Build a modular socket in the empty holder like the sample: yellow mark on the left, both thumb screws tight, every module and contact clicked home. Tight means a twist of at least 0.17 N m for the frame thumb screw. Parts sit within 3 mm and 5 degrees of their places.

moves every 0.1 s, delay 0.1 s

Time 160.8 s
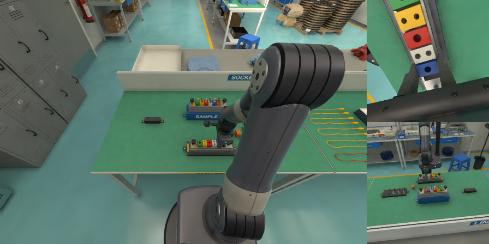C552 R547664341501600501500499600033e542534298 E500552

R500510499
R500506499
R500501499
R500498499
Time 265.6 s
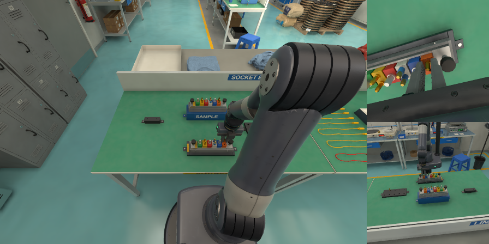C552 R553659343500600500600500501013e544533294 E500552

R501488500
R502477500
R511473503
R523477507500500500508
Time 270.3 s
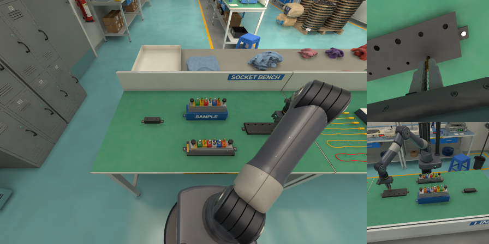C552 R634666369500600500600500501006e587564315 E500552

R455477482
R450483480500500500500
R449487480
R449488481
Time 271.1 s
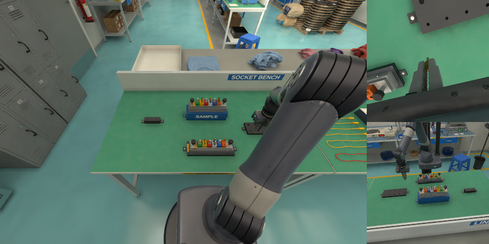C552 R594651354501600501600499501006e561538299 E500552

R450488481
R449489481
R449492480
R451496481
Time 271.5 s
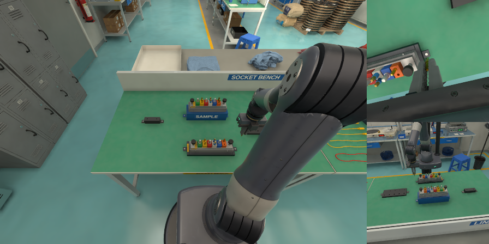C552 R572647346501600501600499501006e549531288 E500552

R460505485
R470512489
R483514494
R493513497
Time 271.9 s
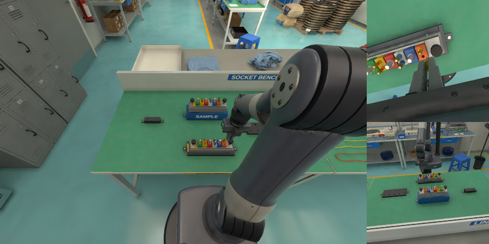C552 R555648339501600501600499501006e543529283 E500552

R499507499
R500502499
hold
R500500500
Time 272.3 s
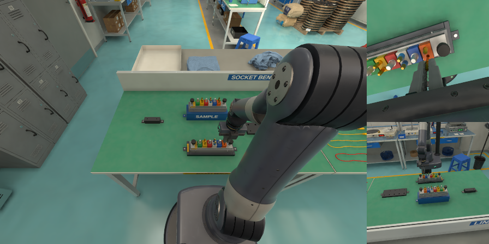C552 R553652338500600500600500501006e543529285 E500552

hold
hold
R501500500
hold
R501500500
R501500500
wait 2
R500502500
R500505499
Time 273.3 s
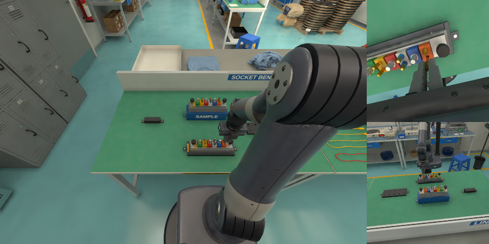C552 R553652338500600500600500501006e543530285 E500552

R500506499
R500506499
R500508500
R500510500
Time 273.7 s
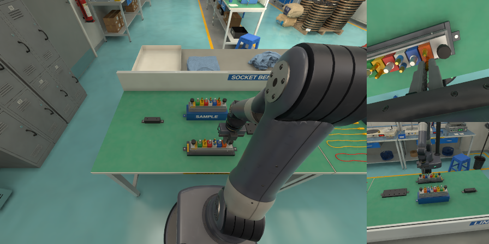C552 R553655338500600500600500501006e543530287 E500552

R500511500
R501511499
R501510499
R500510499
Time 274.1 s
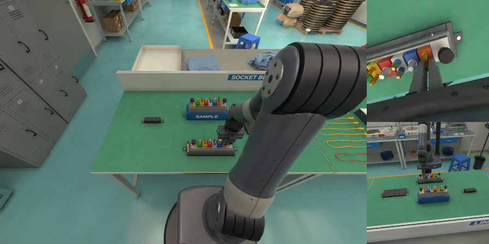C552 R553659338500600500600500501006e544532291 E500552

hold
hold
R500506499
R500502499
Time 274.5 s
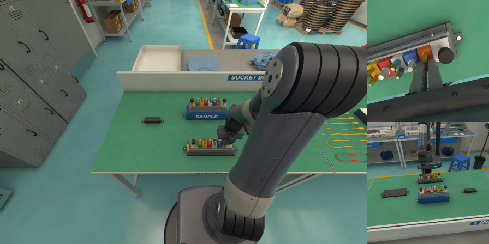C552 R553659339500600501600500501006e544532292 E500552

R500499499
R500497499
hold
hold
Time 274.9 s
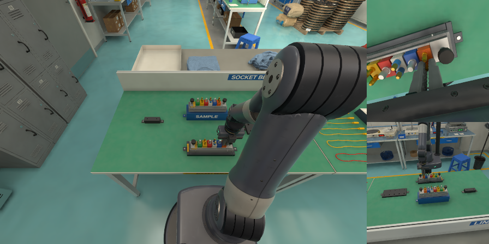C552 R553659338500600500600500501006e544532291 E500552

R500498500
R500499500500500500510
R500499500500500500507
hold
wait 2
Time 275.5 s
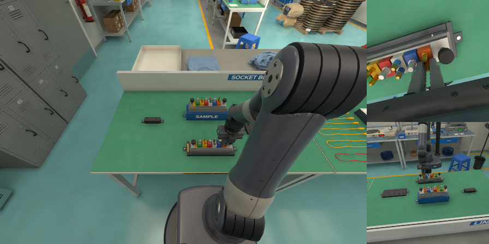C552 R553659338500600500600500501013e544532291 E500552

hold
R501498500
R501488500
R498475500
R486465500
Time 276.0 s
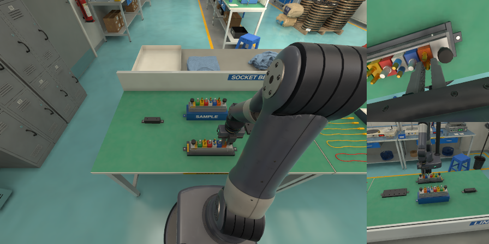C552 R553657338500600500600500501013e544531289 E500552

R475460501500500500540
R470467502500500500540
R470476502500500501540
R478490501499500501540
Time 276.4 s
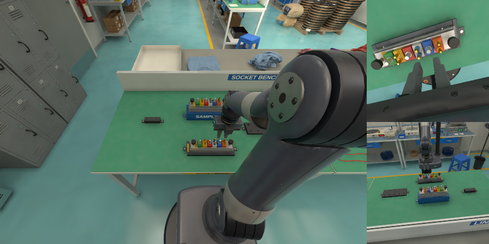C552 R544641339501600501600499501027e539527276 E500552

R487499501500500500540
R494502500500500500540
R499500500500500501540
R501500500500500501540
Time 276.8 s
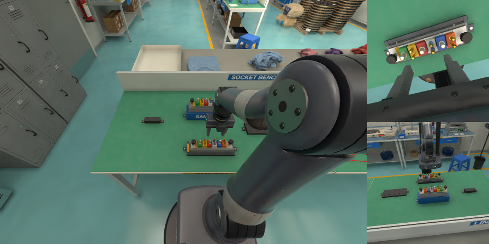C552 R537639339500600500600500501063e538527275 E500552

R501500500500500500538
hold
hold
hold
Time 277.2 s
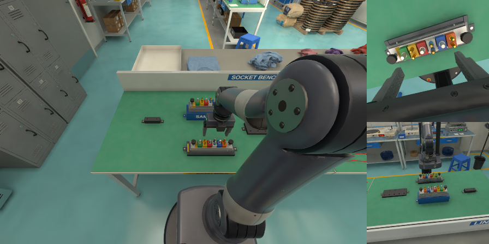C552 R537639339500600500600500501099e538527275 E500552

hold
hold
hold
hold
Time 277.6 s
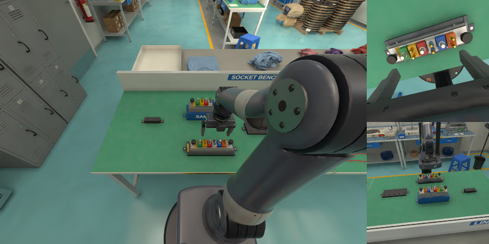C552 R537639339500600500600500501110e538527275 E500552

hold
hold
hold
hold
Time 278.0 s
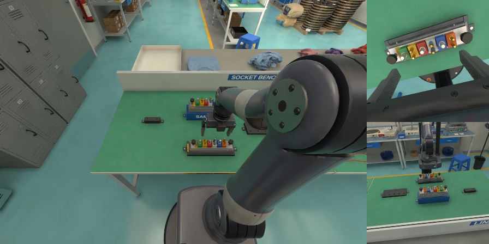C552 R537639339500600500600500501110e538527275 E500552

hold
hold
hold
hold
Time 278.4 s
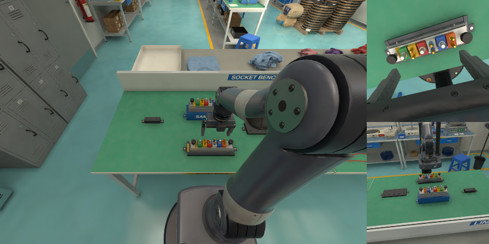C552 R537639339500600500600500501110e538527275 E500552

done
